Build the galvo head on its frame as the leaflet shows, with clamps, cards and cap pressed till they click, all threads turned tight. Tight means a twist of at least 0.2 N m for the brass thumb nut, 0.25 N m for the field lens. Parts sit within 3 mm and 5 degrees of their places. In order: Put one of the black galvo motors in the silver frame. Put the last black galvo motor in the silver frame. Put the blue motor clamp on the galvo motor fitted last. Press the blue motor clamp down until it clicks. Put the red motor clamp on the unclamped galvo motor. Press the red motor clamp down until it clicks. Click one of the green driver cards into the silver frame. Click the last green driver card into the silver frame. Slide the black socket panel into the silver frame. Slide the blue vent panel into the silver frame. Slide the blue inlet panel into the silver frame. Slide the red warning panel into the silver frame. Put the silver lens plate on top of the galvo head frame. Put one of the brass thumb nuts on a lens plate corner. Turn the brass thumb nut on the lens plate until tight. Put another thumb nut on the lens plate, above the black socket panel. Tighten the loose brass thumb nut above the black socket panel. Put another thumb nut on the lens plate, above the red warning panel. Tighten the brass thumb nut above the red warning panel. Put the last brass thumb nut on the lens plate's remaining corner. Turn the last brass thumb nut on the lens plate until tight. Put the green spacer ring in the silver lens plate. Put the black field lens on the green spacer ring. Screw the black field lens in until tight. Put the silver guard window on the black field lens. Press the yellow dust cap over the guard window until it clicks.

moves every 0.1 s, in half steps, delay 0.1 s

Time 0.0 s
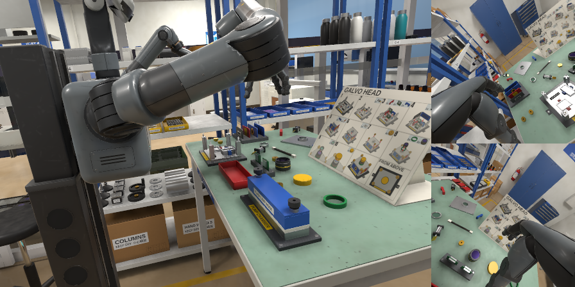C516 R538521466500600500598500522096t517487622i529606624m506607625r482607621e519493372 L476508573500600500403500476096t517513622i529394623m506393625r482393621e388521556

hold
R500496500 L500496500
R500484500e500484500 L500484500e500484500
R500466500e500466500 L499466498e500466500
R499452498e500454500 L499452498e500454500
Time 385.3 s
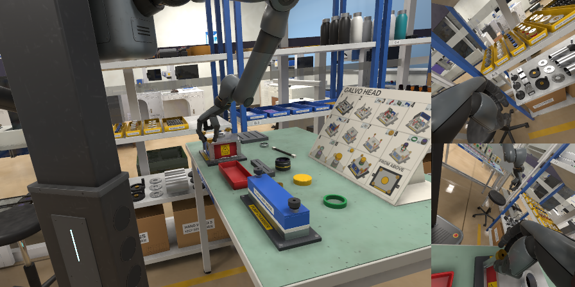C516 R490566506501600502407500537026t517525624i525568625m506569625r487540565e548453454 L352572531500600500545500411012t516468623i525439624m506439625r487460567e313486443

R503500501497382499500
R501500502497384499500
R501500504497386499500
R501500502497386499500
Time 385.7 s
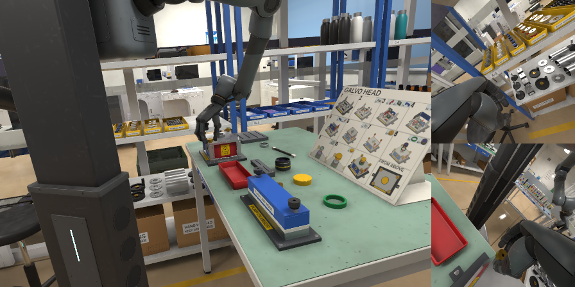C516 R491566506500600502412501453027t517525624i525568625m506569625r487540566e539453474 L352572531500600500545500411012t516468623i525439624m506439625r487460567e313486443

R501498502499392498500
R499498503499414498500
R499500503499442498500
R501500502500470500500
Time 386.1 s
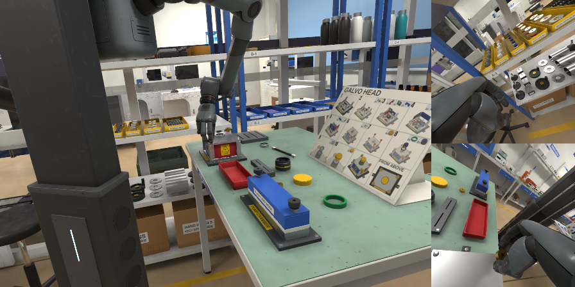C516 R491565506500600502472502404027t517525624i525568625m506569625r487540566e527452488 L352572531500600500545500411012t516468623i525439624m506439625r487460567e313486443

hold
hold
hold
R498500501500502500500t500504500i500496500m500497500
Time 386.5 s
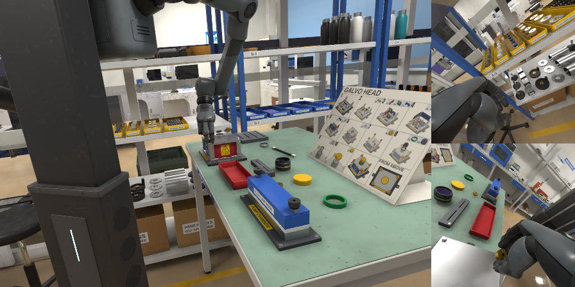C516 R491565506500600502491502400027t517525624i525568625m506569625r487540566e525452489 L352572531500600500545500411012t516468623i525439624m506439625r487460567e313486443

R498500501500506500500t500506498i500497499m500498499
R499500498500508500500t502521494i499489497m500490497r500500498
R499500498500510500500t504534485i499483494m500484493r500500497
R499500496498522501500t504534485
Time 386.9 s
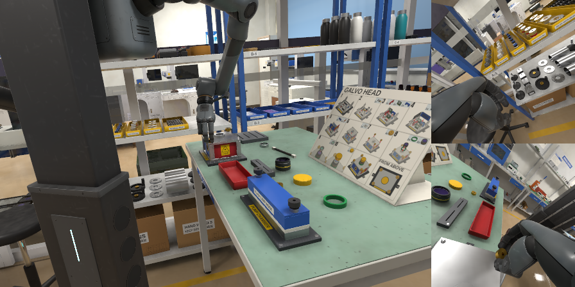C516 R491565507500600502488502401019t517529623i525565624m506565624r487540566e526452489 L352572531500600500545500411012t516468623i525439624m506439625r487460567e313486443

R499498496498540501500t504533486r500500497e519500481
R498498494500568500500t504530487i499486495m500488495r500500497
R496498495500594500500t504526490i499489496m500489496
R494498495500608500500t503521493i499492498m500492497r500500497
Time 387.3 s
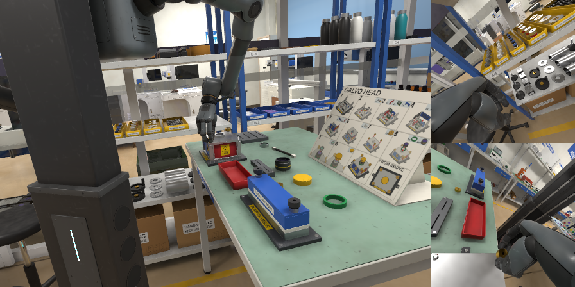C516 R491566506501600501459501409016t516531623i525563624m506564623r487540562e530453485 L352572531500600500545500411012t516468623i525439624m506439625r487460567e313486444

R494498495501612502500t503516495i500495498m500494498
R493498498501614502500t502512497i500497499m500496499r500501497
R493500498500614500500t502509497i500498499m500498499
R494500500502612499500t502508498i500499500r500501498
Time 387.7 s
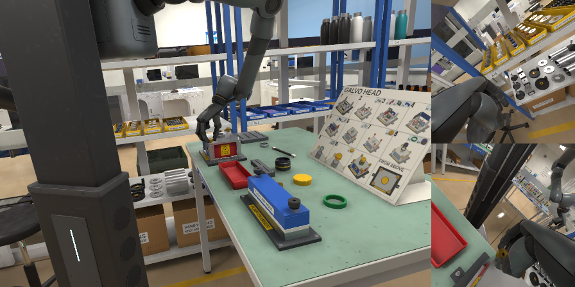C516 R491566506501600501406501467017t517530623i525563624m506564624r487541559e542453468 L353571531500600500545500411012t516468623i525439624m506439625r487460567e313486444

R494498502503612501500t502511497i500498500m500497499r500501499
R494498502501612502500t502517495i500495499m500495498r500501499
R494500502500614500500t503523492i499492497m500492497
R494498502502614499500t503522493
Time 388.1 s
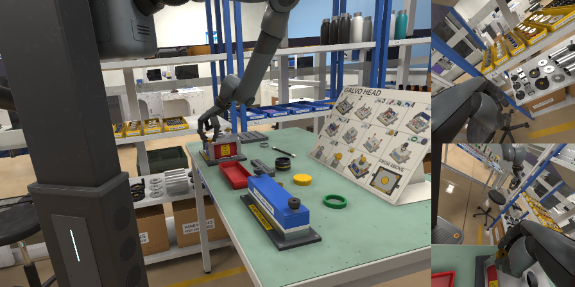C516 R491566506501600500412501547017t517529623i525563624m506564623r487542557e549454450 L353571531500600500545500411012t516468623i525439624m506439625r487460567e313486444

R497498503502614499500i499493498
R497498503502612499500t503521493
R497498505502614499500e485566478
R499498504502616499500t503518494
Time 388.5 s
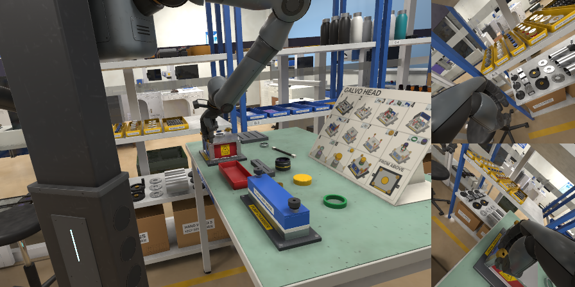C516 R490566506501600500474501597016t517531623i525563624m506564623r486542557e549464435 L352571531500600500545500411012t516468623i525439624m506439625r487460567e313486443

R500498506502614499500t503516495i500494498m500493498
R499498504499612498500t502514496i500495499m500494498e456592520
R501498504499606498500t502513496i500496499
R501498502499582498500t502512497m500495498
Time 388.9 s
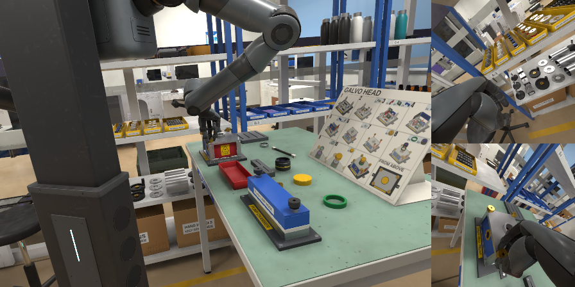C516 R490566506500600500554500584016t517530623i525563624m506564624r486542557e543481436 L352571531500600500545500411012t516468623i525439624m506439625r487460567e313486443

R501498502499556498500t502511497i500496499e467546514
R501498502499528498500i500497499m500496498
R500498500t502510498m500496499
R500498500500502500500
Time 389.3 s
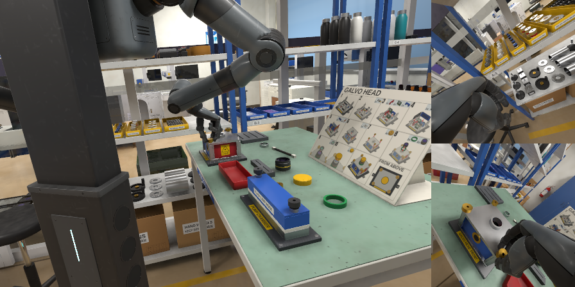C516 R490566506500600499585500553017t517530623i525563624m506565624r486542557e535492438 L352572531500600500545500411012t516468623i525439624m506439625r487460567e313486443

Rt502511497i500496499m500495498
Rt501508498i500497499m500496499
R502500499502496499500t500503500i500499500m500499500
R502500499502492499500t500499500i500501500m500501500
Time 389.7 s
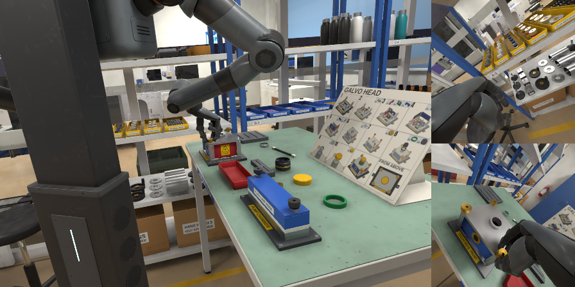C516 R490566506500600499586500552017t517530623i525563624m506565624r486542557e535492438 L352572531500600500545500411012t516468623i525439624m506439625r487460567e313486443

R500500500500478500500t500499500i500502500m500502500
R500500500500458500500t500499500i500502500m500502500
R500500500500428500500t500498500i500503500m500503500e541438489
R499500498500402500500i500502500m500501500
